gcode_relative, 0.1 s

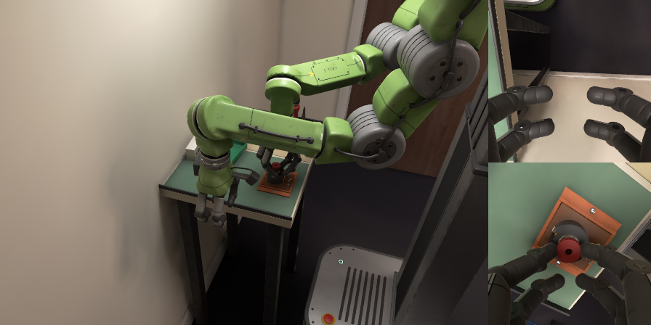R 363 93 62, 0 0 -100, -83 -56 0, 20, tips 18 -18 147, 18 18 147, -18 14 145, -18 -13 145. L 435 326 100, 0 0 -100, -4 100 0, 31, tips 18 23 131, 18 -23 131, -18 -22 130, -18 23 130. Base. Camera 168 885 761, 27 -72 -64, -94 -34 0

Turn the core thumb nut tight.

T1 G91 G1 X3.4 Y1.0 Z-0.2 A0.0 B0.0 C-12.5 S4.6
T1 M100 (thumb) -0.1 1.0 0.0
T1 M100 (index) 0.0 -1.1 -0.1
T1 M100 (middle) 0.0 -1.2 -0.1
T1 M100 (ring) 0.0 1.2 -0.1
T2 G91 G1 X0.0 Y0.0 Z0.0 A0.0 B0.0 C0.0 S30.4
